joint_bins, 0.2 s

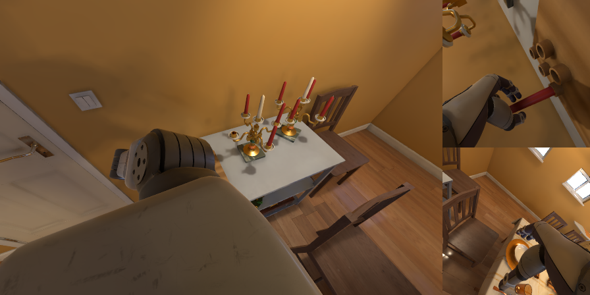R joints 56 77 -29 120 -105 86 -146, 487 -364 1315, 1 1 -100, 100 3 2, 96, tips 15 -12 123, 21 106 124, 4 106 125, -13 107 122, -28 104 102. L joints -38 41 -3 92 -45 -78 47, 172 647 894, -45 84 -29, -88 -47 0, 28, tips 15 -25 124, 23 -68 125, 6 -68 126, -10 -40 66, -21 -39 60. Torso joints 894. Base. Head 66 50. Camera 81 71 1601, 26 59 -77, 92 -40 0

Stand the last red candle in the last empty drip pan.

128 128 128 128 128 128 128 255 128 128 128 128 128 128 128 128 128 128 128 128 128 128 128 128 128 128 128 128 128 128 58 128 124 128 128 131 128 128 133 128 128 128 128 128 128 128 128 128 128 128 128 128
